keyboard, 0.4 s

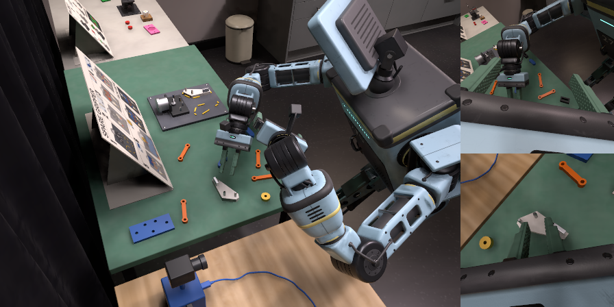R 3 858 796, -21 69 -69, -96 1 29, 24. L 134 617 725, 6 39 92, 88 41 -23, 110. Base. Camera 938, 1 70 71, 100 -1 0

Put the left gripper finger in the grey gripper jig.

R> a5 f17 s24 i1 q1
